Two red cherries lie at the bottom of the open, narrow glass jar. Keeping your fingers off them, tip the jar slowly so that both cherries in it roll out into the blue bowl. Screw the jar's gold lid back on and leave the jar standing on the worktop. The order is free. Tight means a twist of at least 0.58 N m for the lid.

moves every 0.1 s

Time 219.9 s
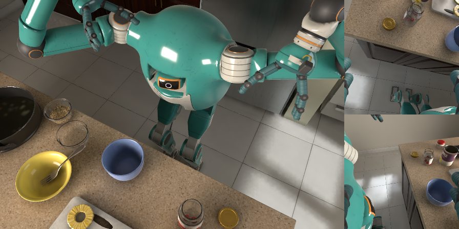C554 R456616404565551444436496423126t500425646i512574647m488574647e376647430 L557631353463585463410476536126t500575645i512426647m488426647e627637392

Rt500501500i500499500m500499500 Lt500499500i500501500m500501500
R500499493501501498500t500509500i500491500m500491500 L500501498500499500500t500491500i500509500m500509500
R500496481502503496500t500512500i500488500m500488500 L499503496500497501500t500488500i500512500m500512500
R500494469503505493500t500511500i500489500m500489500 L498504494501495501500t500489500i500511500m500511500
R501494461503507492500i500499500m500499500 L498505492501494501500t500492500i500511500m500511500
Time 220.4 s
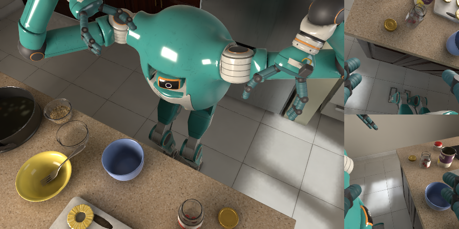C554 R456614394566548442432504427107t500438646i512561647m488561647e377648429 L556632351464585462408475531107t500563646i512439647m488439647e627637392

R501496455504509491500t500504502i500497501m500497501 L498506490501493501500t500493500i500511500m500511500
R502498452505510491500t500497499i500497499m500497499e509504485 L498507490501492502500t500494500i500511500m500511500
R504502451506510491500t500500499i500497499m500497499 L497507489501492502500t500494500i500511500m500511500
R506506450506510492500t500502499i500498499m500498499 L497508487501491502500t500494500i500504500m500504500
R507509451506511493500t500507501i500496501m500496501 L496509487501490502500t500493500i500504500m500504500
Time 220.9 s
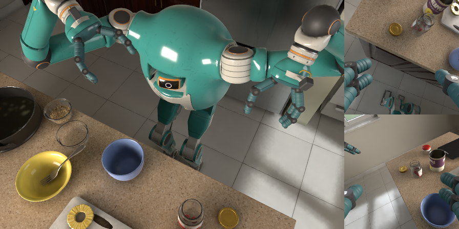C554 R458615368562545436422522441102t500439646i512559647m488559647e381650421 L555636345468585458405472516084t500553646i512452647m488452647e627635393

R508511452507511495500t500515501i500489501m500489501 L496509487501490502500t500492500i500504500m500504500
R510515453507511496500t500502500i500497500m500497500 L496508487500490503500t500501500i500503500m500503500
R512518454506511496500t500496499i500503499m500503499 L497508487500490503500t500492499i500510499m500510499
R514520456506511497500 L497508487500490503500t500497500i500501500m500501500
R515522458506512498500 L496509487501490503500
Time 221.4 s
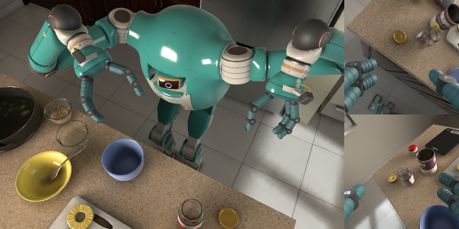C554 R463623345553549431415533459097t500442646i512556647m488556647e390650411 L553640338471584454405467499069t500545646i512459646m488459646e626633393

R517525460506512499500i500502500m500502500 L496509487501490503500e498498494
R519528462506512500500 L497508487500491503500
R521530464506512502500 L497508486499491503500t500499500
R522530467505512503500 L497509487500490503500
R524532469504512504500 L497508487500490503500
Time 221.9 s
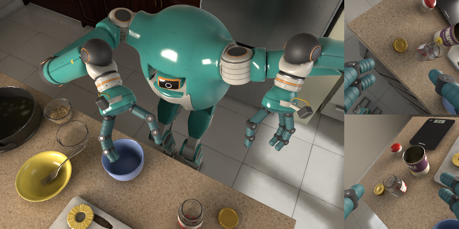C554 R474640323534559427408535484100t500441646i512558647m488558647e402650400 L551646330476583450410462480072t500545646i512456647m488456647e625631391

R526533471503512504500 L496508487500490503500
R528534475502513506500 L497509487500490503500
R530535478502513508500 L497509487499491503500
R534535482500513509500 L497508488499491504500
R536534486498513510500e548506485 L497507488500492504500
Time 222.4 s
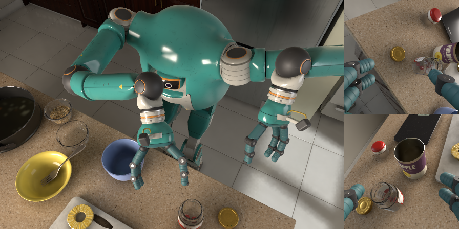C554 R488657311511564424403524505100t500441646i512558647m488558647e423650390 L549650324480581446416457466071t500545646i512456647m488456647e624629388

R537530491496512511500e554516487 L497507489500492503500
R537526495494511512500e557520491 L497506490499493503500
R535520500493510512500e553518496 L498505491499494503500
R531513504492508510500e545514500 L498505492499494502500
R526509505492506509500e537513502 L498505493500494502500
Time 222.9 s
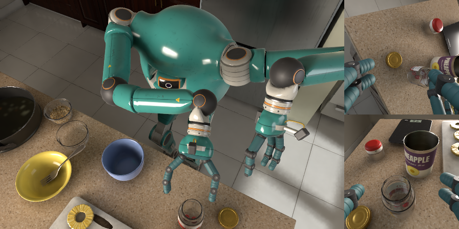C554 R508670309482553417403504524100t500441646i512558647m488558647e450659386 L548653318483580442424452455071t500545646i512456647m488456647e622628385

R522505505492505507500e530508503 L498504494500495502500
R515503504495503505500 L499504496499497501500
R507500503 L499501498
L500500500500500500500
hold
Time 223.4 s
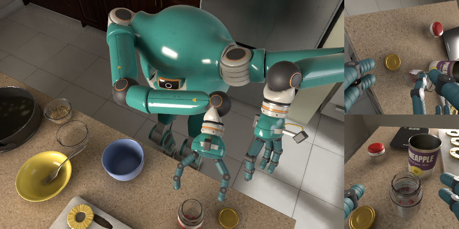C554 R512671310476547415404500527100t500441646i512558647m488558647e459661387 L547654317484580442427451453071t500545646i512456647m488456647e622628384

L500500500
hold
R500502499499500500500
R499509498496500501500e500513501
R497517496492500502500e498526503
R496524494488500503500e497536506
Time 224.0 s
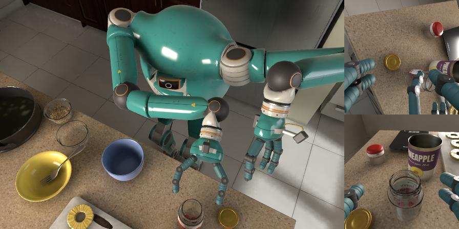C554 R512676309475539412404500527100t500441646i512558647m488558647e459666388 L547654317484580442427451453071t500545646i512456647m488456647e622628384

R495528494486500504500e497541508
R495531493485500504500e498543511
R495531491486500504500t500502500e500540513
R496528489488500504500t500506500i500496500m500496500e502532513
R496525489490500503500t500505500e504526512
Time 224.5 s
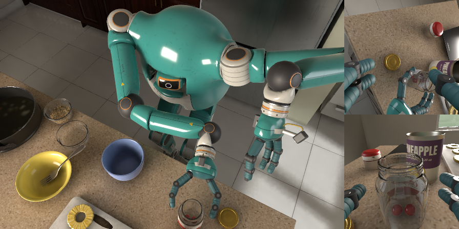C554 R509689305473517405404500527098t500443646i512558647m488558647e458687393 L547654317484580442427451453071t500545646i512456647m488456647e622628384

R497521490493500502500i500495500m500495500e506523512
R497516491495500501500e508520512
R498509495t500501500i500496500m500496500e505512507
Rt500510501i500491501m500491501e501504502
Rt500499500i500498500m500498500
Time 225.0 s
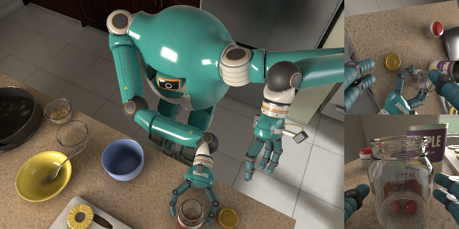C554 R508696301473509404404501527085t500448646i512550647m488550647e461695398 L547655317484580442427451453071t500545646i512456647m488456647e622628384

Rt500506500i500494500m500494500
Rt500499499
Rt500502500i500495500m500495500
Rt500502500i500495500m500495500
Rt500504500i500495500m500495500
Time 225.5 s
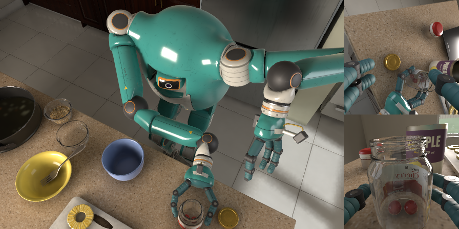C554 R508696301473509404404501527074t500452646i512543647m488543647e461695398 L547654317484580442427451453071t500545646i512456647m488456647e622628384

Rt500504500i500495500m500495500
Rt500504500i500495500m500495500
Rt500503500i500495500m500500499
Rt500504500i500495500m500501500
Rt500507499i500495499m500494499
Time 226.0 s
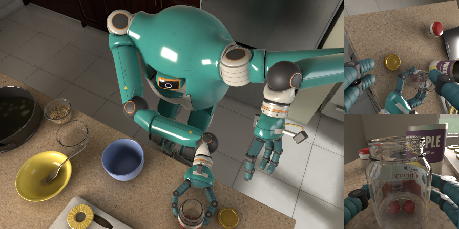C554 R508696301473509404404501527067t500456646i512539647m488541646e461695398 L547654317484580442427451453071t500545646i512456647m488456647e622628384

Rt500516498i500488498m500486499
Rt500525495i500481496m500480497
Ri500481496
Rt500526495i500479496m500479496
R500500500
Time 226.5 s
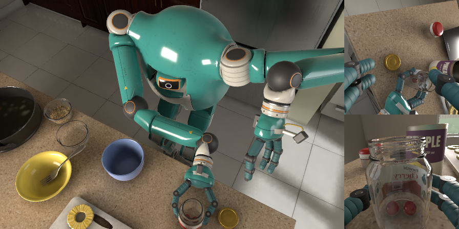C554 R508696301473509404404501527063t500458645i512538646m488538646e461695398 L547654317484580442427451453071t500545646i512456647m488456647e622628384

hold
hold
R500489500
R500477500502499501500
R500470500507499501500
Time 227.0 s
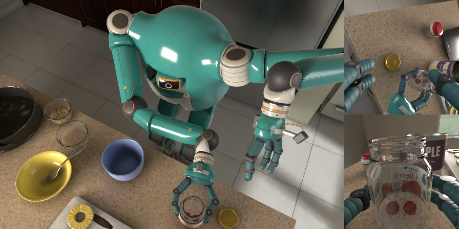C554 R508690301474511404404499527062t500458645i512538646m488538646e461693397 L547655316484580442427451453071t500545646i512456647m488456647e622628384

R500470500512499501500
R501469500516499502500e504474490
R500469500518498502500e506469489
R499470501518498502500e507469491
R498472502518498503500e508469492
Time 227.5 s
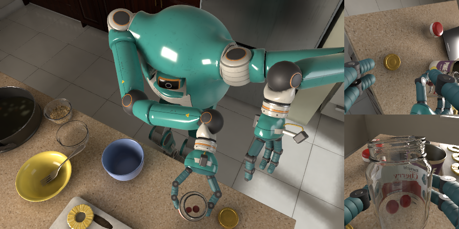C554 R508675301475539411403488522062t500458645i512538646m488538646e463680392 L547655317484580442427451453071t500545646i512456647m488456647e622628384

R497475503517497505500e506469493
R494477504516495506500e499467492
R489481506516494506500e492469493
R486485508515494507500e491474494
R484489510514493509500
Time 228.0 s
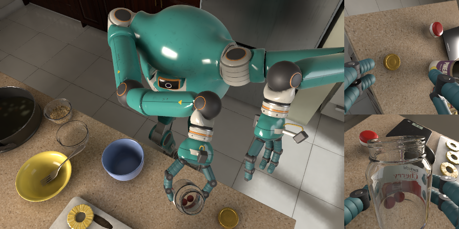C554 R503665305477561424404472506062t500458645i512538646m488538646e462664388 L547654317484580442427451453071t500545646i512456647m488456647e622628384

R482493512513491510500
R479495514511490510500
R476497515510490510500
R473499517509490511500
R469500519509489511500
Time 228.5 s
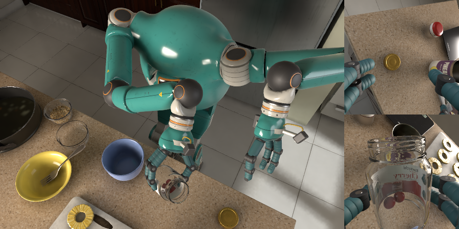C554 R490664313477570433413454481062t500458645i512538646m488538646e452662387 L547655317484580442427451453071t500545646i512456647m488456647e622628384

R465501522507488511500e462508501
R461502525505487511500e455509504
R458504527503487511500e445503508
R458504528502487510500e437494512
R457505528501487509500e432488519
